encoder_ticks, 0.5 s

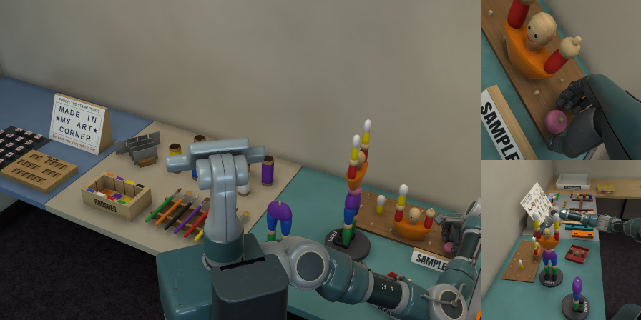R joints -34 56 64 70 75 -69 -34, 264 -735 37, 0 -1 -100, 95 -31 0, 45, tips 15 17 124, 21 77 125, 4 77 126, -12 77 122, -27 80 110. Torso joints 574. Base. Camera -730 219 1187, 78 -26 -57, -32 -95 -1
1656,2690,2773,2843,2904,1263,1660,45,15,17,124,21,77,125,4,77,126,-12,77,122,-27,80,110,574,0,0,2048

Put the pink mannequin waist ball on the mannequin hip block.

1664,2685,2760,2837,2904,1275,1652,17,15,26,124,21,68,126,4,69,125,-12,68,121,-28,70,110,574,0,0,2048
